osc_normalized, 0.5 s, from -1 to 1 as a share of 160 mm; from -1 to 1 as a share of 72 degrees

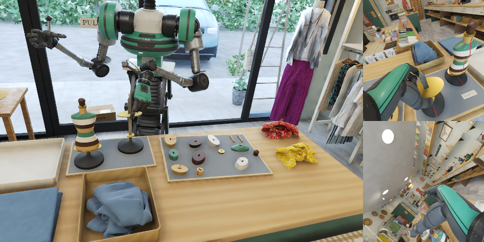R 383 -350 476, 54 83 17, 80 -56 22, 96, tips 15 -12 123, 21 106 124, 4 106 125, -13 107 122, -28 104 102. L 467 0 192, 14 -39 -91, -94 -35 0, 36, tips 15 -10 124, 15 -78 125, 6 -45 62, -10 -43 56, -22 -42 51. Base. Camera 1429 239 697, -88 -2 -48, -6 100 7

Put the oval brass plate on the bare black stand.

[0.000, 0.000, 0.000, 0.000, 0.000, 0.000, -1.00, 0.000, 0.000, 0.000, 0.000, 0.000, 0.000, 0.000, 0.000, 0.000, 0.000, 0.000, 0.000, 0.000, 0.000, 0.000, 0.002, 0.003, -0.562, 0.000, 0.000, 0.000, 0.55, 0.000, 0.000, 0.000, 0.000, 0.000, 0.000, 0.000, 0.000, 0.000, 0.000, 0.000, 0.000, 0.000, 0.000, 0.000, 0.000, 0.000, 0.000]
